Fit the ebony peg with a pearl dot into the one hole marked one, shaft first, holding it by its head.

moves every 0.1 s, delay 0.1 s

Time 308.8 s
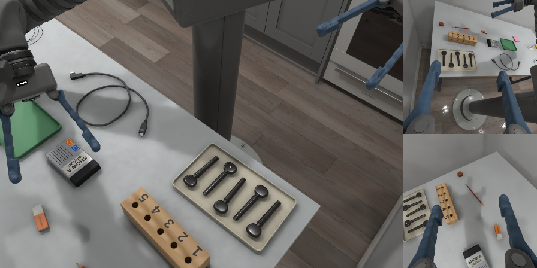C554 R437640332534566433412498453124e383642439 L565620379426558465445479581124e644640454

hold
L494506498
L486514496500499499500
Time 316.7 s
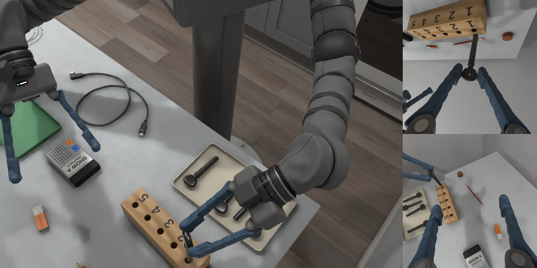C554 R437640332534566433412498453124e383642439 L494661306422554469535498407033e573639404

hold
hold
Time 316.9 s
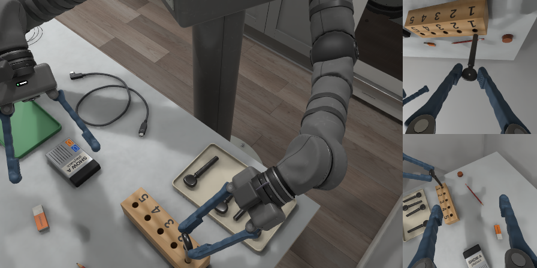C554 R437640332534566433412498453124e383642439 L493662306422554468537500407033e573639404

hold
hold
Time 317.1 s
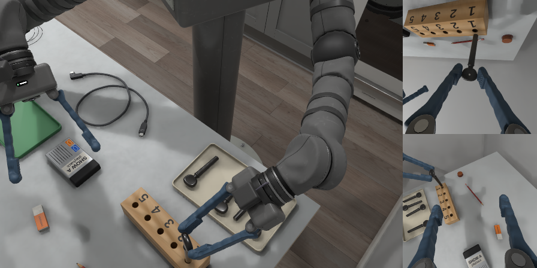C554 R437640332534566433412498453124e383642439 L493662306422554468537500407033e574639404

L501501500500500501500
L500504501501500502500
L500506501502500502500
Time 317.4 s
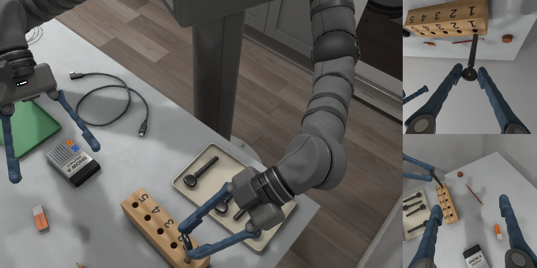C554 R437640332534566433412498453124e383642439 L494662306422553468537500407033e574639404

L500507501
L500507501
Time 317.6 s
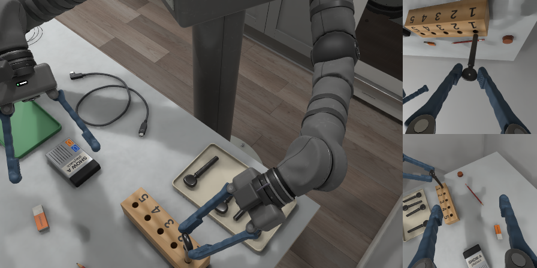C554 R437640332534566433412498453124e383642439 L494663306421553469537502407033e573639405

L500508501
L500508500
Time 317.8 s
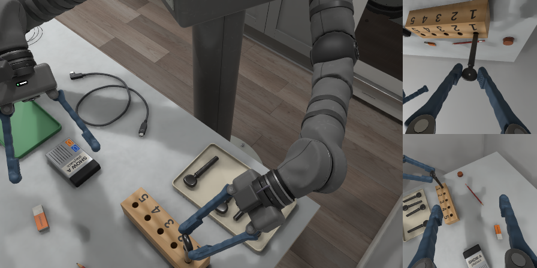C554 R437640332534566433412498453124e383642439 L494664307421553469537502407033e573640405

L500508500
L500507500
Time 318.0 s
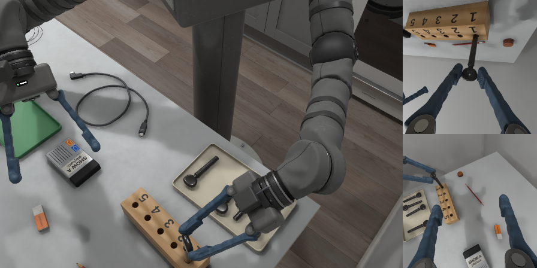C554 R437640332534566433412498453124e383642439 L494665307421553469537503407033e573640405

L500507500
L500507500
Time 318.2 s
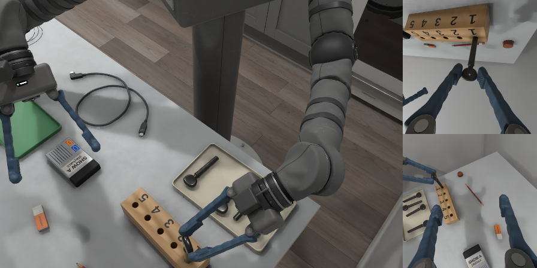C554 R437640332534566433412498453124e383642439 L494667307421553469537502407033e573640405

L500508500
L500508500
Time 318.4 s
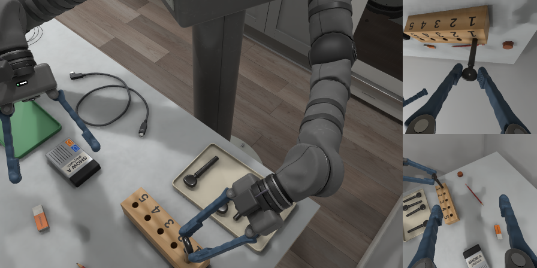C554 R437640332534566433412498453124e383642439 L494668307421553469537502407033e572641405

L500508500
L500507500
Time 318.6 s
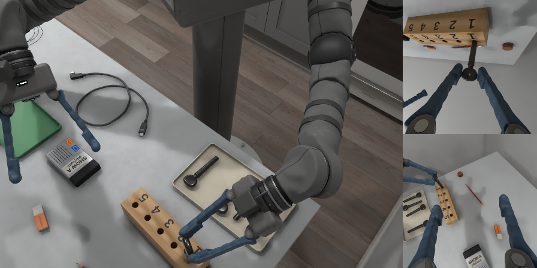C554 R437640332534566433412498453124e383642439 L494669307421553469537502407033e572641405

L500507500
L500508500
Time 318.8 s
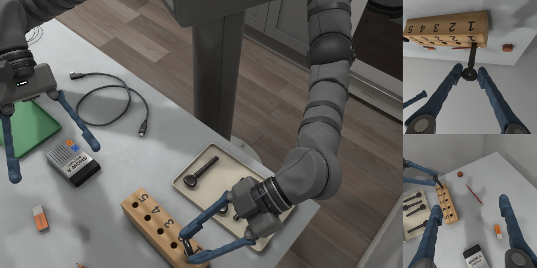C554 R437640332534566433412498453124e383642439 L494670307421553469537502407033e572641406

L500508500
L500508500
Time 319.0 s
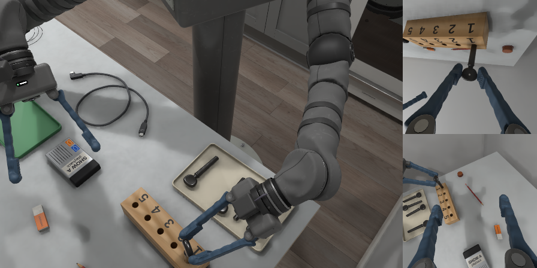C554 R437640332534566433412498453124e383642439 L494672307421553469537502407033e572642406

L500507500
L500506500
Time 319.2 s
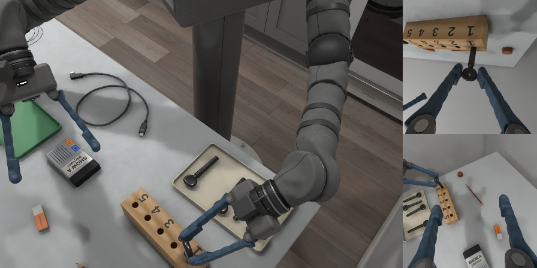C554 R437640332534566433412498453124e383642439 L494673307421553469537502407033e571642406

L500505500
L501504500
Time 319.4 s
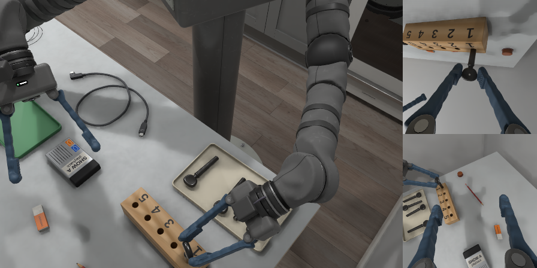C554 R437640332534566433412498453124e383642439 L493674307421553469537502407033e571642406

L501503500
L501503500
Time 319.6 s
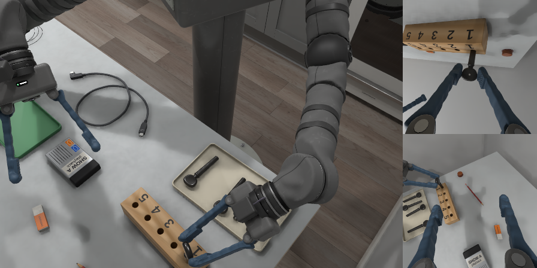C554 R437640333534566433412498453124e383642439 L493674307421553469537502407033e571642406

hold
hold
L500500500
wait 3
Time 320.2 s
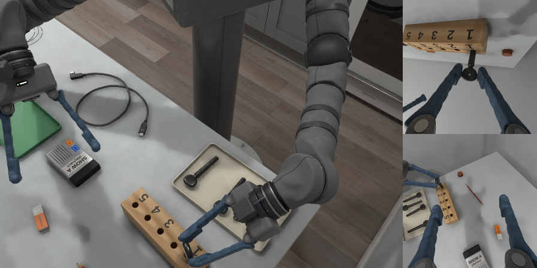C554 R437640332534566433412498453124e383642439 L493674307421553469537502407033e571642406

hold
hold
L501500500500500500523
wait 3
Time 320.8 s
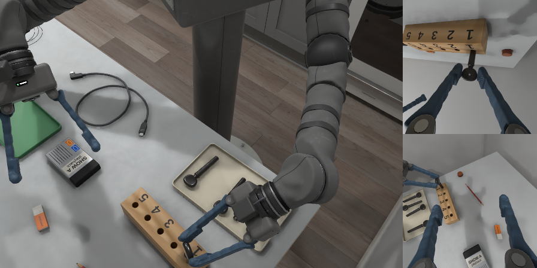C554 R437640332534566433412498453124e383642439 L494674307421553469537502407034e571642406

L500500500
hold
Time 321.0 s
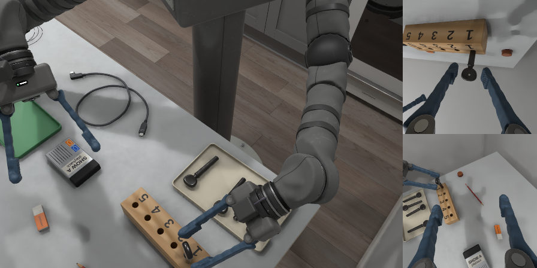C554 R437640332534566433412498453124e383642439 L494674307421553469537502407056e571642406

L502498501
L508494504
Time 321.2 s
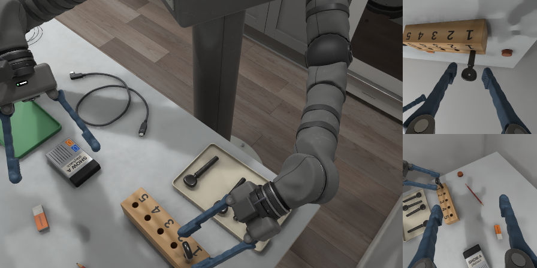C554 R437640332534566433412498453124e383642439 L494674307421553469537502407056e571642406

L516486506
L523477509
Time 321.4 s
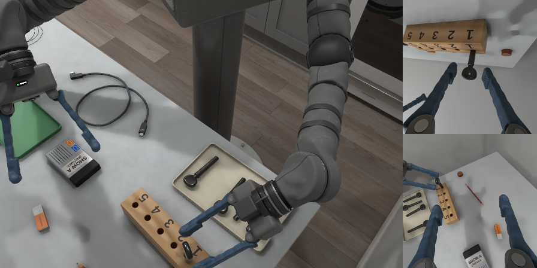C554 R437640332534566433412498453124e383642439 L496673307421553469538502407056e574643407

L529467511
L532458513
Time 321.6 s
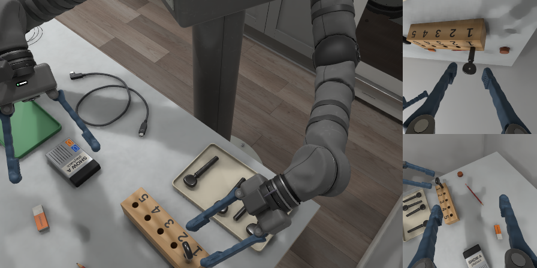C554 R437640332534566433412498453124e383642439 L500668309421553469538502407056e579644408

L531454513
L526457511
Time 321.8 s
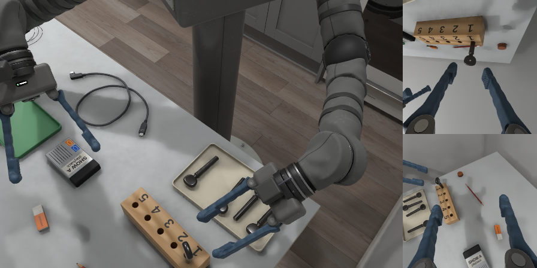C554 R437640332534566433412498453124e383642439 L506660311421553469538502408056e585644408

L518467508
L510481504
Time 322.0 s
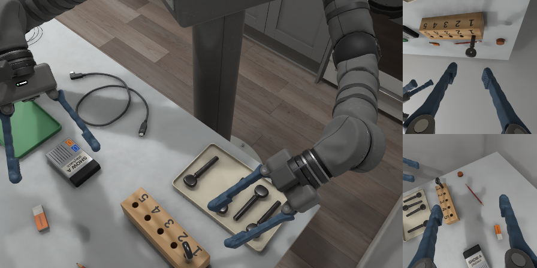C554 R437640332534566433412498453124e383642439 L509654313421553469538502407056e589642408

hold
hold
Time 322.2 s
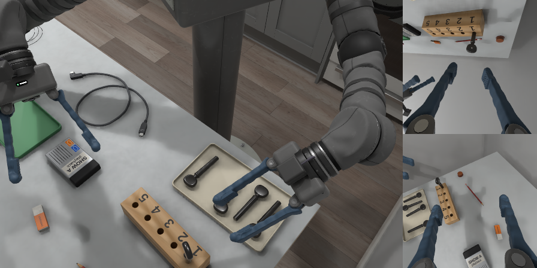C554 R437640332534566433412498453124e383642439 L510652313421553469538502407056e590641408

hold
hold
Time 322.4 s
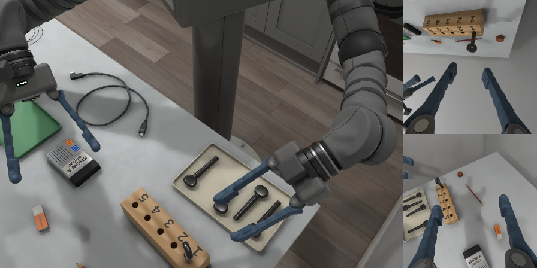C554 R437640332534566433412498453124e383642439 L510652313421553469537502407056e590641408

L500500500
hold
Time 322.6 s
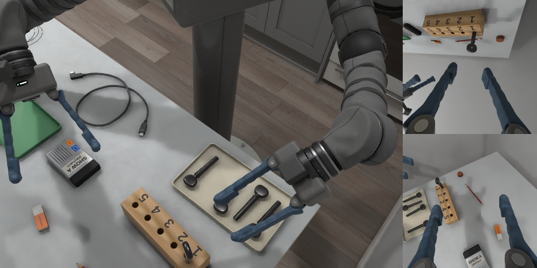C554 R437640332534566433412498453124e383642439 L510652313421553469537502407056e590641408

hold
hold
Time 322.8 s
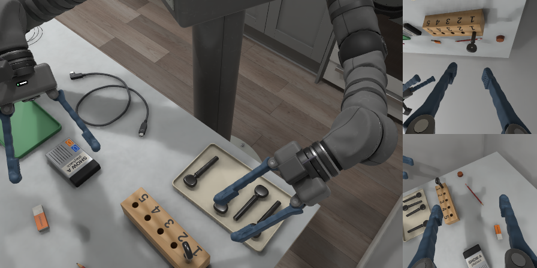C554 R437640332534566433412498453124e383642439 L510652313421553469537502407056e590641408

hold
hold
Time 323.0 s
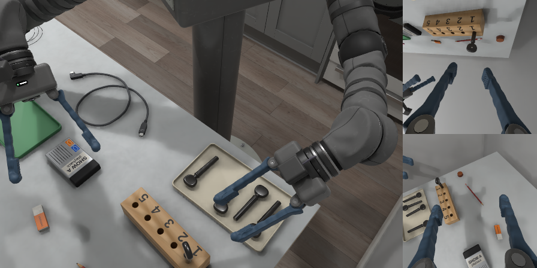C554 R437640332534566433412498453124e383642439 L510652313421553469537502407056e590641408

done
